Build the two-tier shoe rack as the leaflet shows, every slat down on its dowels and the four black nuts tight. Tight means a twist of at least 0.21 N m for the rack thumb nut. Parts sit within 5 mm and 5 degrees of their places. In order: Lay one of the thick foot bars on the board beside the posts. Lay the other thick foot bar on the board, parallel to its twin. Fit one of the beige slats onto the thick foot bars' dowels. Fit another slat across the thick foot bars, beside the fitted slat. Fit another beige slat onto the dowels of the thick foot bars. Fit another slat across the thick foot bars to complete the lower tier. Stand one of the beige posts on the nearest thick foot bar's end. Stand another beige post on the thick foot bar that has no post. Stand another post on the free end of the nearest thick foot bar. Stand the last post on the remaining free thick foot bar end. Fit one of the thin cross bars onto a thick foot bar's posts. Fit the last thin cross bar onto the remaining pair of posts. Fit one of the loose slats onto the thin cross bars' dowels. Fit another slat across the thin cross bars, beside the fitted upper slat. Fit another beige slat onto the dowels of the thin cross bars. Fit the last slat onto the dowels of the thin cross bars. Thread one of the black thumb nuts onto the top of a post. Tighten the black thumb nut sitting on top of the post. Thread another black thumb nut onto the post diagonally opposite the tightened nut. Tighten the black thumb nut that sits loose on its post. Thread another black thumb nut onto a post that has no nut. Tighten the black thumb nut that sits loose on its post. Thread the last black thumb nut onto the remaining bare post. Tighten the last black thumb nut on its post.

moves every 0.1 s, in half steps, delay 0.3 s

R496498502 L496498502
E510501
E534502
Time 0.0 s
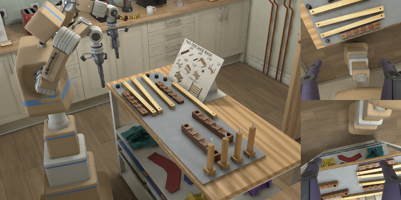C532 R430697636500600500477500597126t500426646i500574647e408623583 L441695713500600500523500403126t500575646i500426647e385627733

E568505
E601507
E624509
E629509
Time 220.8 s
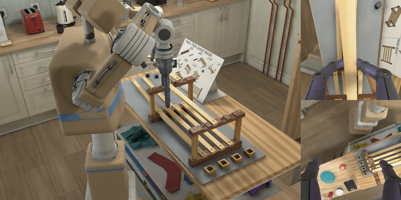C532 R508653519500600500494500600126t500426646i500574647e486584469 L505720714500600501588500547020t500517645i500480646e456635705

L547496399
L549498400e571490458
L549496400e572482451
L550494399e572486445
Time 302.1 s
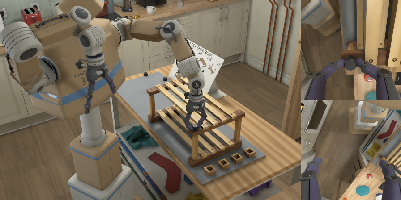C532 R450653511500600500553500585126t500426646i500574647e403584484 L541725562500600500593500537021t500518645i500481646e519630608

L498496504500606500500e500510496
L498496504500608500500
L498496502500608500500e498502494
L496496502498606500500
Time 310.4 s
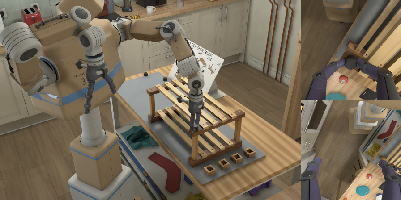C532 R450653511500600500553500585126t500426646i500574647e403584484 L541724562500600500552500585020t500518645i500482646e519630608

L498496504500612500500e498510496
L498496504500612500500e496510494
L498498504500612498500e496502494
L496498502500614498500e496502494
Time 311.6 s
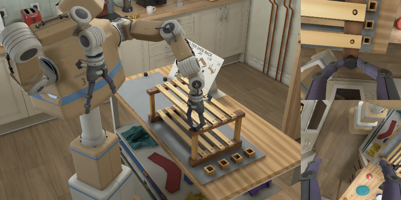C532 R450653511500600500553500585126t500426646i500574647e403584484 L541724562500600500555500417020t500518645i500482645e519630608

L498496502498532500500
L496496504498532500500e498506498
L496496504500532500500
L498496504500532500500
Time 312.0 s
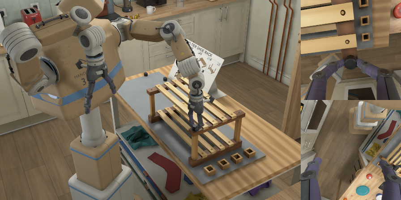C532 R451653511500600500553500585126t500426646i500574647e403584484 L541724562500600501536501407020t500518645i500482646e519630607

L498496502500526500500
L496496502500518500500e500510496
L498496504500512500500
L498496504500510500500
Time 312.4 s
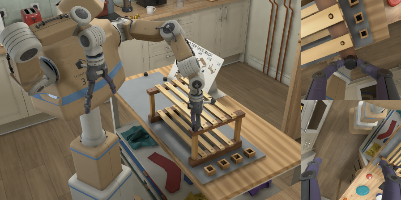C532 R451653512500600500553500585126t500426646i500574647e403584484 L541724562500600500513500401020t500518645i500482646e519630608

L496496504500512498500
L496496504498512498500
L498496504498512500500
L498496504500512502500
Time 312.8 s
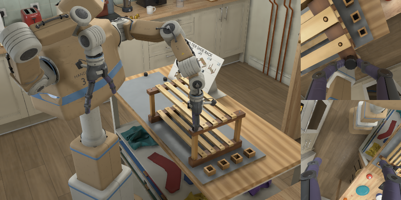C532 R451653512500600500553500585126t500426646i500574647e403584484 L541724562499600500504500400020t500518645i500482646e519631607

L498496504500512500500
L498496502500512500500
L498496504500512500500
L498498504500498500500t500470484i500544471
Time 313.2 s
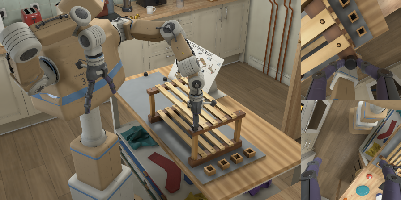C532 R450653512500600500553500585126t500426646i500574647e403584484 L541724562500600500496500400020t500518645i500482646e519630608

hold
hold
hold
hold
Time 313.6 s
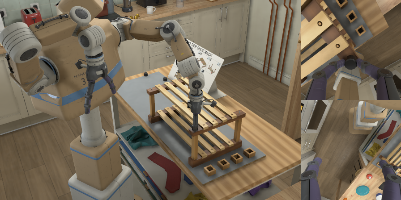C532 R450653511500600500553500585126t500426646i500574647e403584484 L541724562500600500492500400020t500518645i500482645e519630608

Lt500476489i500535481
Lt500492497i500513495
Lt500501500i500499500
Lt500503500i500497500
Lt500505500i500496500
Lt500508500i500493500
Lt500507501i500493501
L496496504t500504501i500495501
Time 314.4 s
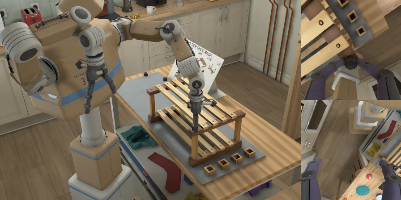C532 R450653511500600500553500585126t500426646i500574647e403584484 L541724562500600500493500400025t500521645i500479646e519630608

L496494504
L498482504
L500470506500498500500
L502452522500488500500
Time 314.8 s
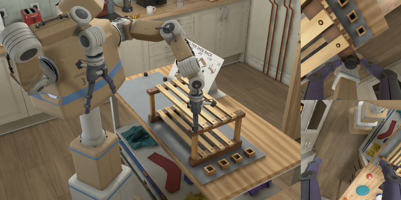C532 R450653511500600500553500585126t500426646i500574647e403584484 L541724562500600500493500400039t500529646i500472647e519630608

L505446546500474500500
L511462577500456500500
L517484601500442500500
L520500612500436502500
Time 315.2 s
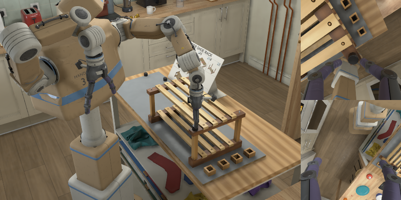C532 R450653511500600500553500585126t500426646i500574647e403584484 L542717565500600500499500400039t500528646i500472647e520626610

L523504610500434502500
L520504612502432502500
L519502610502434500500
L519502610502434500500
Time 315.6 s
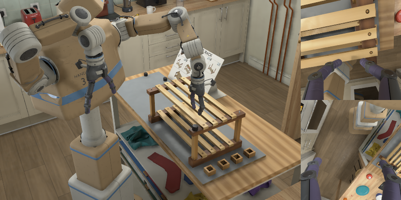C532 R450653512500600500553500585126t500426646i500574647e403584484 L546715585500600499539500408039t500528646i500472647e528623629

L519502610500432500500
L519502608500434500500e492508582
L521502610502434500500e487504579
L521502608502434500500
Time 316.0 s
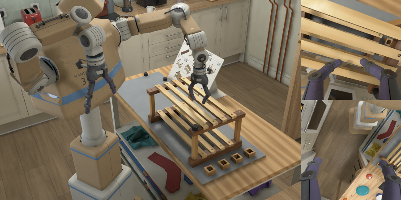C532 R451653512500600500553500585126t500426646i500574647e403584484 L551716608500600500578500437039t500528646i500472647e531625651

L521502608500432500500
L519502608500434500500
L519502610502434500500
L517502605502436500500
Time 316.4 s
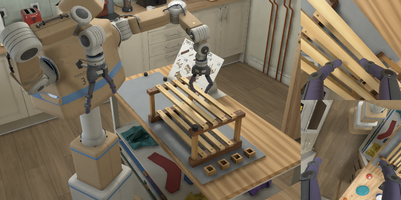C532 R451653512500600500553500585126t500426646i500574647e403584484 L556717631500600499598500481039t500528646i500472647e528627670

L517502601502438500500
L512500581502450500500
L508498557502464498500
L502498528502480498500
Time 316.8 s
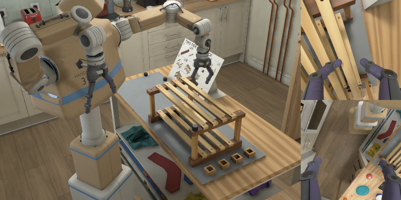C532 R451653512500600500553500585126t500426646i500574647e403584484 L560718653500600499596501529039t500528646i500472647e522630684

L499496508
hold
L496496498
hold
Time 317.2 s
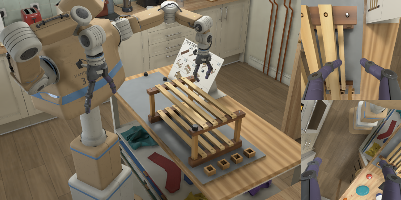C532 R451653512500600500553500585126t500426646i500574647e403584484 L562718664500600500587500550039t500528646i500472647e519632690

hold
L496496498
L494496496
hold
hold
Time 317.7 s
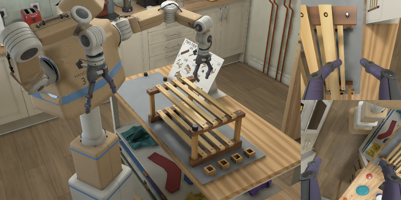C532 R451653512500600500553500585126t500426646i500574647e403584484 L562718664500600500587500550039t500528646i500472647e519632690

hold
B498501501
B492505505
B483511510
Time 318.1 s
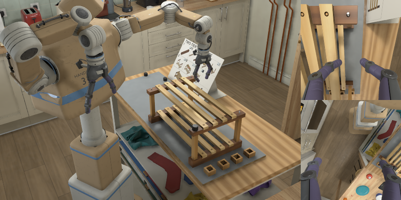C532 R451653512500600500553500585126t500426646i500574647e403584484 L562718663500600500587500550039t500528646i500472647e519632690

B474517516
L493498507 B467522520
B460527525
B456529527
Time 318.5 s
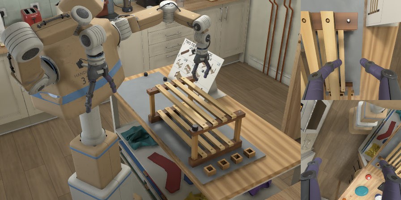C532 R451653514499600500553500585126t500426646i500574647e403584488 L561718666500600501586500551039t500528646i500472647e515632695

B454529528
B456528526
B460526525
B465523522
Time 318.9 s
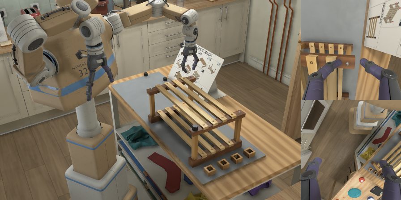C532 R447653536500600500546500589126t500426646i500574647e402584504 L545718696500600500582500557039t500528646i500472647e500632719

B472519517
B481513511
B491506506
B495504504
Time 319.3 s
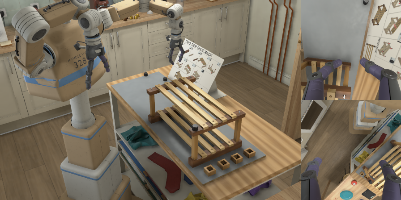C532 R442653557500600500540500592126t500426646i500574647e399584521 L529718723500600500578500563039t500528646i500472647e482632742

B491508506
B484515511
B477522516
B471527521
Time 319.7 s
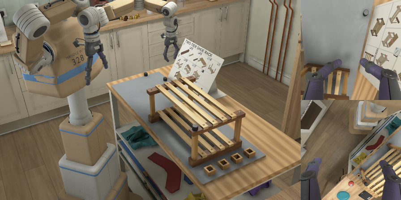C532 R440653563500600500537500593126t500426646i500574647e398585527 L523718732500600500576500565039t500528646i500472647e476632749

B467531524
B464533526
B464534526
B464533526
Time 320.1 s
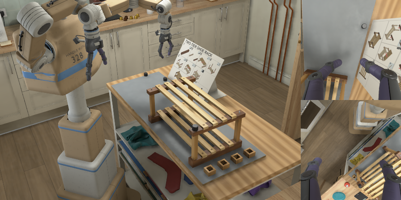C532 R438653576500600500533500594126t500426646i500574647e398584539 L513718749500600500573500568039t500528646i500472647e465632765

B467531524
B471527521
B477522517
B483516512
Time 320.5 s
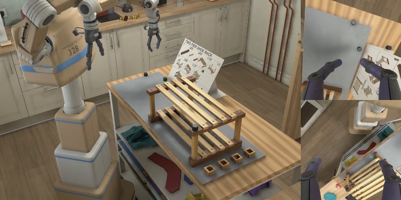C532 R434653596500600500527500596126t500426646i500574647e396584558 L498718773500600500569500573039t500528646i500472647e446632788

B491509506
hold
hold
hold
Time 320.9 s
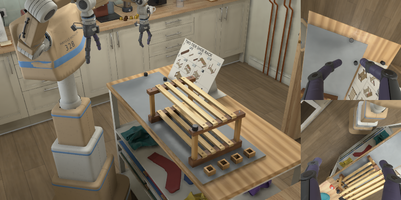C532 R429653614500600500521500598126t500426646i500574647e394585571 L482719794500600500564500577039t500528646i500472647e433632803

hold
hold
hold
hold
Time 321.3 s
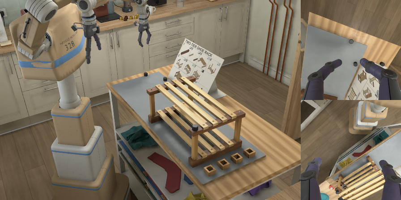C532 R430653614499600500521500598126t500426646i500574647e394585572 L482718794500600500564500577039t500528646i500472647e432632804

hold
L494496517500488500500
R496498498 L490496542500474500500
L485496572500456500500
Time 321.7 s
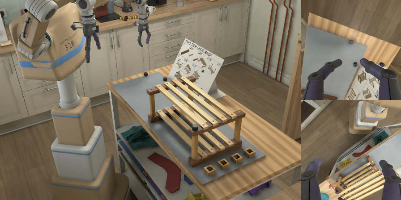C532 R429653615500600500521500598126t500426646i500574647e394584572 L481718795500600500564500577039t500528646i500472647e432632805

L482496593500442500500
L480498603501436498500
L482496604503436499500
L482496604502436501500
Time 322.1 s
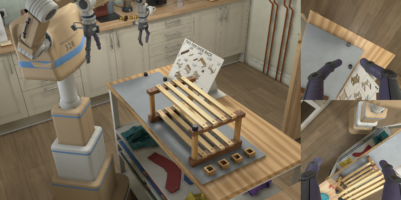C532 R429653614500600500521500598126t500426646i500574647e394584572 L480718801500600500554500584039t500528646i500472647e429633806

L483496597502438501500
L484496580502448501500
L491496555503464499500e551520459
L496494529505482498500e534518474
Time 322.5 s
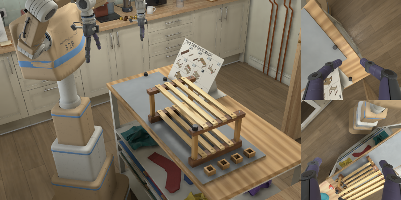C532 R429653615500600500521500598126t500426646i500574647e394584572 L477719826500600499505501600039t500528646i500472647e430635806

Le514510489
Le506504496
Le503502497
Le503502497
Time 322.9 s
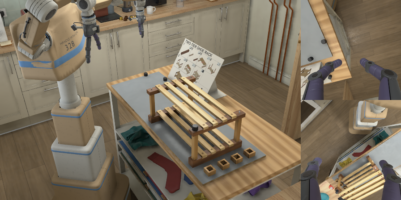C532 R429653614500600500521500598126t500426646i500574647e394584572 L475718839500600499477501597039t500528646i500472647e438638799

Le502502496
L494498493
L496510485500502500500
L497524472500504500500e473500521
